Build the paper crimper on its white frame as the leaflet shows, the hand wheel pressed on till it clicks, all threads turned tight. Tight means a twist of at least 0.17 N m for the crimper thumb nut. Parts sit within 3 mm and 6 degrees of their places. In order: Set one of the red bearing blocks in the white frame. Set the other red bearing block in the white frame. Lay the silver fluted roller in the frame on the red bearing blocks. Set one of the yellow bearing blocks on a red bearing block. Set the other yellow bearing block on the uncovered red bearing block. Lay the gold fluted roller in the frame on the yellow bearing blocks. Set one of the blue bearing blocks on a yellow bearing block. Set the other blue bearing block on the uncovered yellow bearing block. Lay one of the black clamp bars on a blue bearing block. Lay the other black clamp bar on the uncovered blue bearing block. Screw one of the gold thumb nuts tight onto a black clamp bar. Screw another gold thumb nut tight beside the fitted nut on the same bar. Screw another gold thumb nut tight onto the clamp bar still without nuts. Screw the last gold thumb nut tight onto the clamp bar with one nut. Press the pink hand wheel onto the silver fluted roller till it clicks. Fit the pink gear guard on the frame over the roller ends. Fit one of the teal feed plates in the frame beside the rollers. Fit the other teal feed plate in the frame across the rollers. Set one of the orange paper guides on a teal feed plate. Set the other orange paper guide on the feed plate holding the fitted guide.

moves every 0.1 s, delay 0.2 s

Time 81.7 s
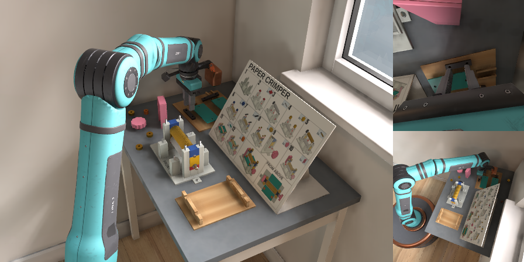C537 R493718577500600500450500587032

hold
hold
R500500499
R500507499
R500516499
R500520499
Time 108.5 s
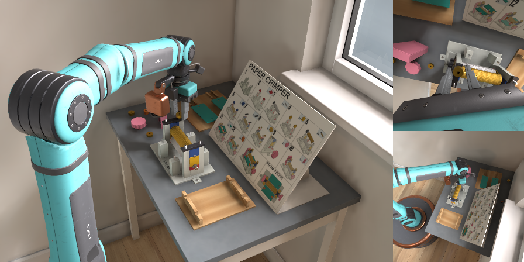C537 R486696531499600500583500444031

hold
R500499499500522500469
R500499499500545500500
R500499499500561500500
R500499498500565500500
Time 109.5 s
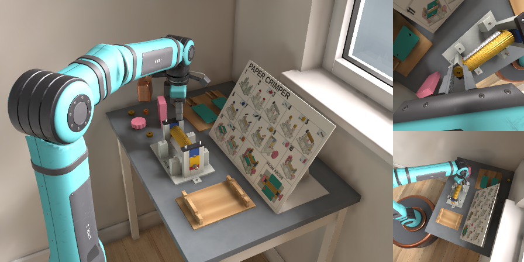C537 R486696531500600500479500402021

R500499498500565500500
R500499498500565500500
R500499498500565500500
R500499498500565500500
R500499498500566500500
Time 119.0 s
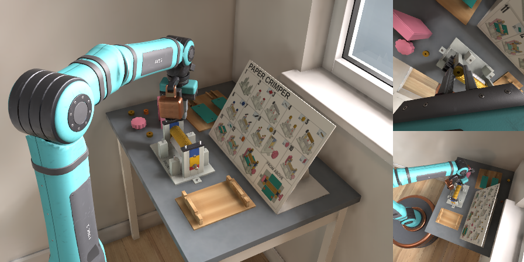C537 R486697531500600500598500479023

R500499498500478500510
R500499498500456500508
R500499499500439500500
R500498499500436500500
R500498499500435500500
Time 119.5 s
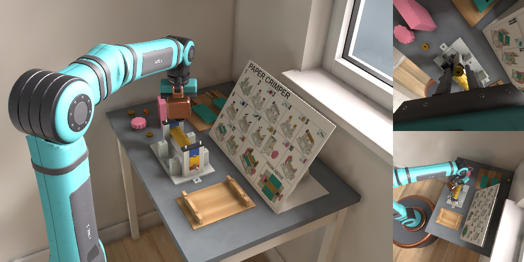C537 R486697531500600500599500511031

R500499499500435500500
R500499499501435500500
R499499499501436500500
R499498498501436500500
R500498499500435499500
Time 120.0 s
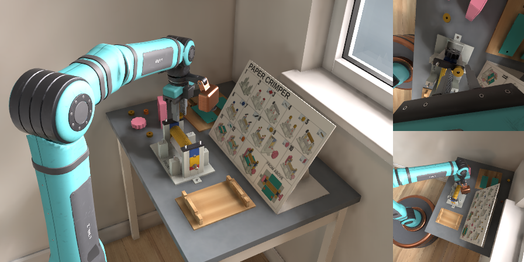C537 R486697531500600499544501590031

R500499499500435499500
R500499499500435500500
R500499498500436500500
R500498499501436501500
R500499499501436500500
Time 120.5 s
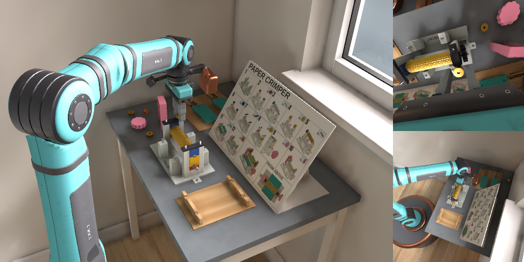C537 R486697531500600499448501585031

R500499499500435500500
R500499499500435500500
R500498499500435501500
R500498499500436501500
R500499499500436500500
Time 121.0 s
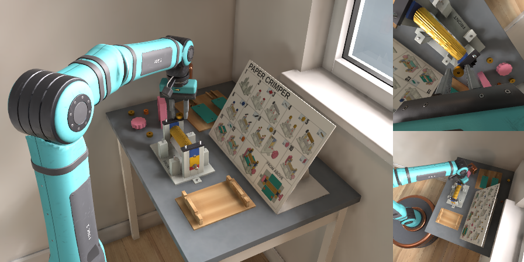C537 R486697531500600500400500501031

R500499499500435500500
R500499499500435500500
R500499499500435501500
R500499499500436501500
R500499499500436500500
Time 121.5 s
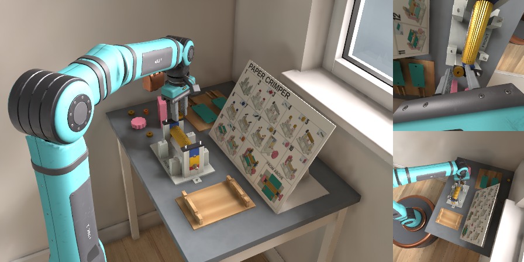C537 R486697531500600500445500416031

R500498499500435500500
R499498498500435500500
R500498499500435500500
R500499499500436500500
R500499499500450500500
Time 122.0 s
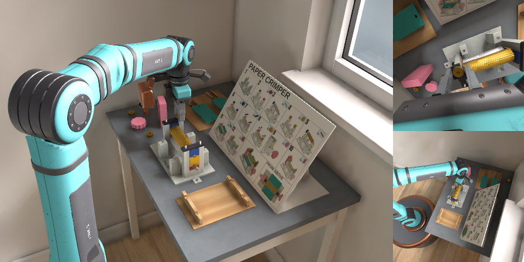C537 R486697531500600500542500409031

R500499499500471500500
hold
hold
hold
R499499499500504500469
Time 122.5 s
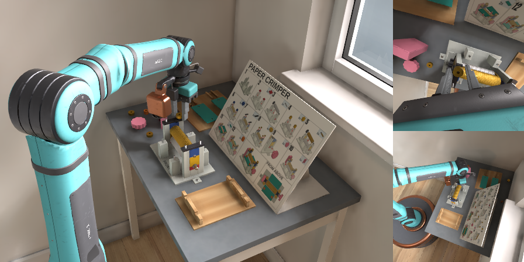C537 R486697531500600500584500445031

R499499499500523500500
R500499498500545500500
R500499498500560500500
R500499498500565500500
R500499498500567500500
R500499498500567500500
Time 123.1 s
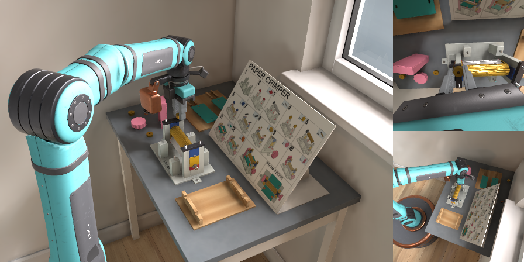C537 R486697531500600500552500415021

R500499498500567500500
R500499498500566500500
R500499498500566500500
R500499498500567500500
R500499498500567500500
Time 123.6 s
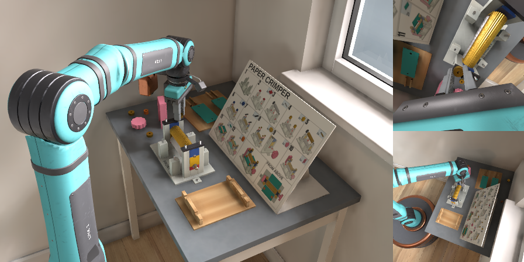C537 R486697531500600500453500411021

R500499498500567500500
R500499498500566500500
R500499498500566500500
R500499498500567500500
R500499498500567500500
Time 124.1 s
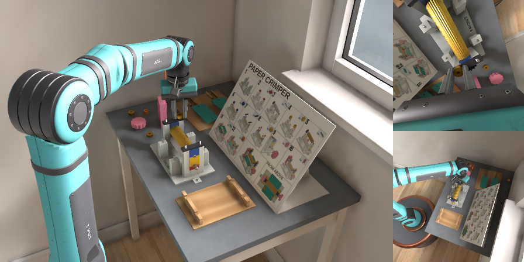C537 R486697531500600500400500495021

R500499498500567500500
R500499498500566500500
R500499498500567500500
R500499498500567500500
R500499498500567500500
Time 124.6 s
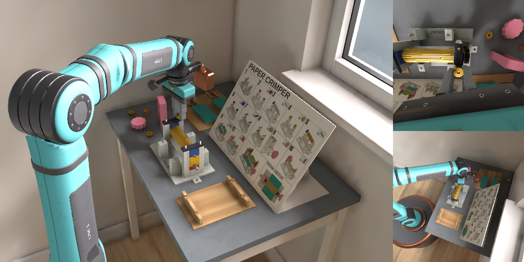C537 R486697531500600500444500583021

R500499498500566500500
R500499498500567500500
R500499498500567500500
R500499498500567500500
R500499498500563500500
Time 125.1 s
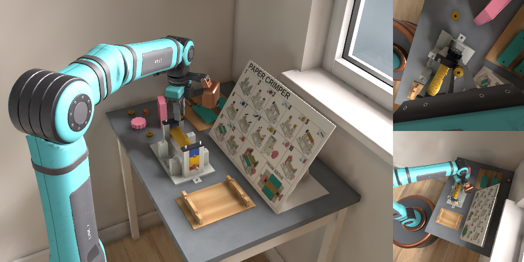C537 R486697531500600500542500591021

R500499498500544500500
R500499498500523500500
hold
hold
hold
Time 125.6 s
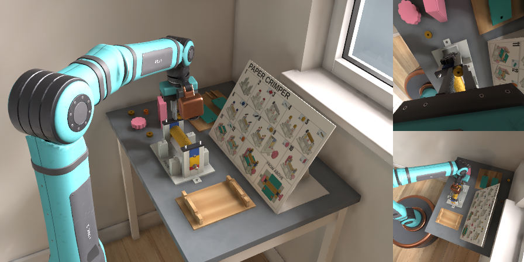C537 R486697531500600500594500534021

R500499499500516500500
R500499499500531500500
R500499499500542500500
R500499499500542500500
R500499499500530500500
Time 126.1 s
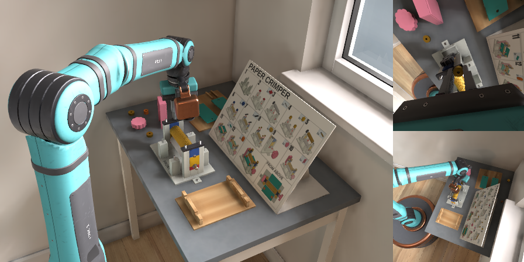C537 R486697531500600500598500518022

R500499499500516500500
hold
hold
hold
R500499498500500500514
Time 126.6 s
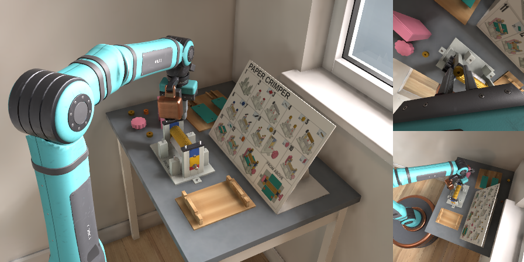C537 R486697531500600499598500478023

hold
hold
R500498499
R500497499
R500491499500498500500
R499484500500494500500
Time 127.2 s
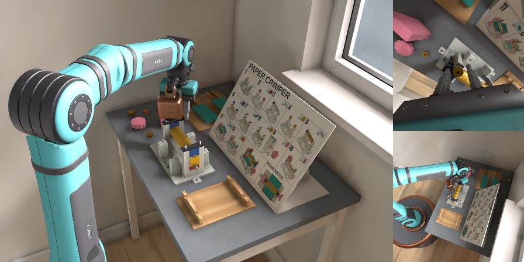C537 R486697531500600499598500478037

R495480502500480500500
R490481504500464500500
R485487507500451500500
R482494508500444500500
R482501509500442500500
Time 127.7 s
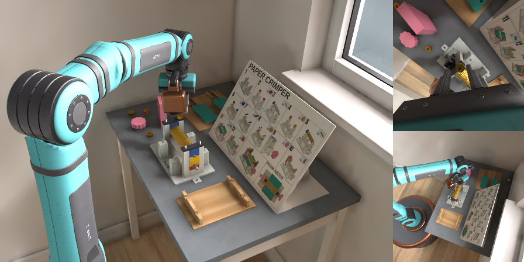C537 R485691531500600499600500499037

R483504508500441500500
R485505507500441500500
R485505506500441500500
R486506506500441501500
R487507506500441501500
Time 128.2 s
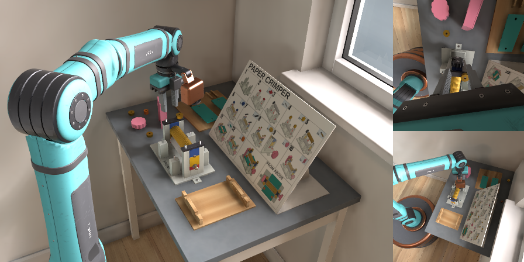C537 R477691536501600499563500577037

R488507506501441500500
R488507505501442500500
R489507504501442500500
R489508505500442500500
R489509505500441500500
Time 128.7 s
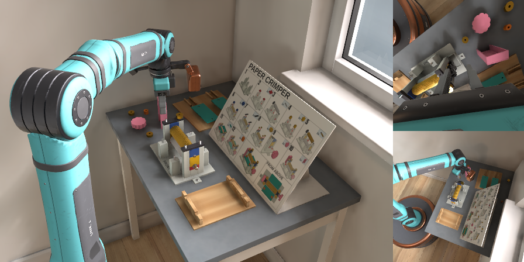C537 R471695539501600500477501597037

R489509505500441500500
R490509504500441501500
R491509504500441501500
R491510504500441501500
R491511504501441500500
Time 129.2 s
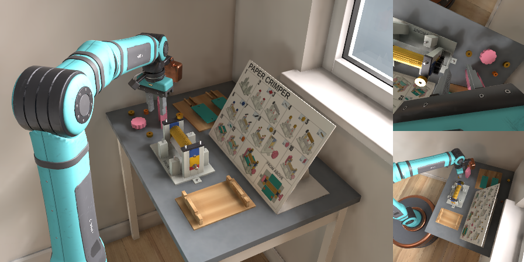C537 R466699541501600500409501541037

R491512503501441500500
R491512503501442500500
R491513503500442500500
R492514504500441500500
R492516503500441500500
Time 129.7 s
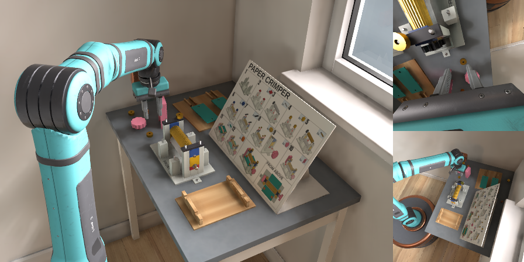C537 R462705543500600500412501452037

R493518503499442500500
R494519502499445500500
R496519502500450500500
R497516500500461501500
R498512499500473501500
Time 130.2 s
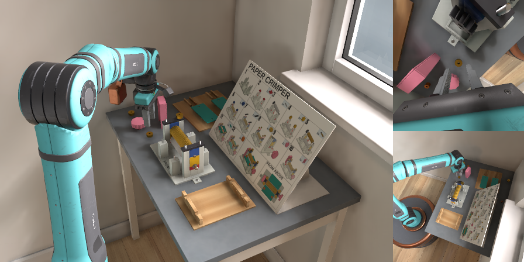C537 R459713545500600500483500401037

R499506499500486500500
R500502499
hold
hold
R500503499
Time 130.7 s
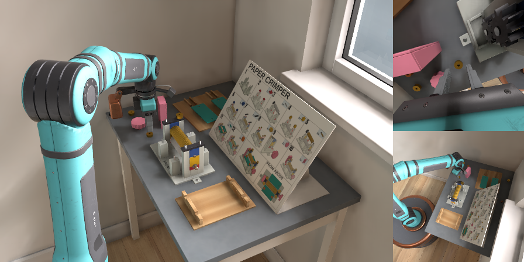C537 R458718546500600500523500403037

R500508499
R500515499
R500519499
R500518498
R500513498
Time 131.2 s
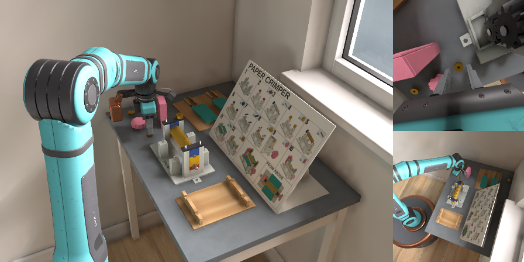C537 R458722546500600500523500403037

R500506499
hold
hold
hold
R500498499500500500463
hold
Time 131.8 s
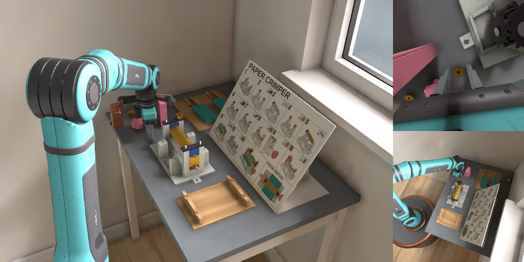C537 R458727546500600500522500403037

hold
hold
R500497499
R500488499500499500500
R500476498500496500500
R503456494500486500500
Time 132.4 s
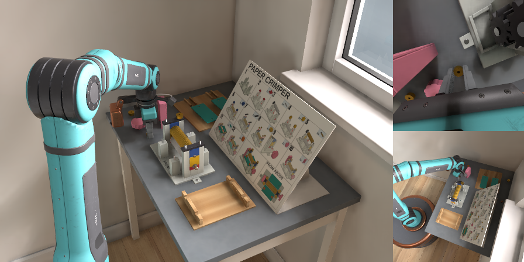C537 R458727546500600500523500403021

R508440489500476500500
R515430481500466500500
R521430474500461500500
R527436467500459500500
R532446462500461500500
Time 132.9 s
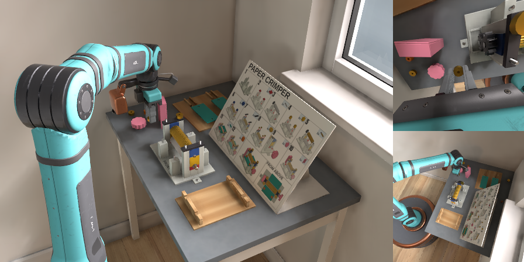C537 R462705542500600500552500415021

R531466463500468499500
R527487468499477499500
R517506479499487499500
R508515489
R502513496500498500500
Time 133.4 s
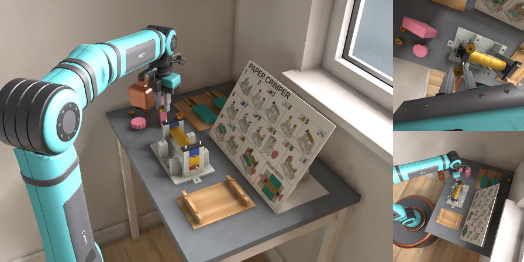C537 R474688527499600500587501451021

hold
hold
hold
R499503499
R499507499500500499500
R499509499
